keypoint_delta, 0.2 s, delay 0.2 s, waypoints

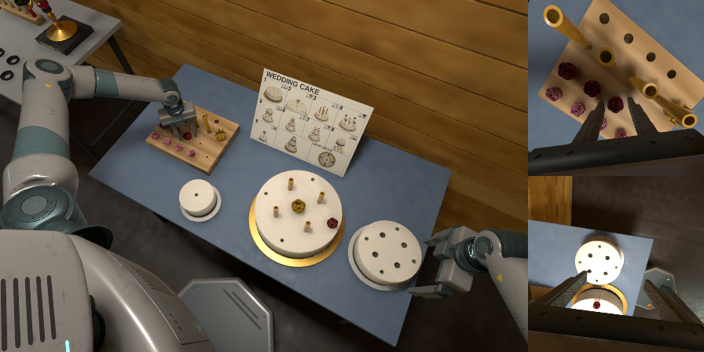R 374 819 144, -12 99 7, -48 0 -88, 128. L -349 1050 710, 0 100 0, 96 0 28, 52. Base. Camera 1116, -3 90 44, 100 3 0

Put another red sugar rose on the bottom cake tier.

R500500500 L500504500500501500500501500 B500501500
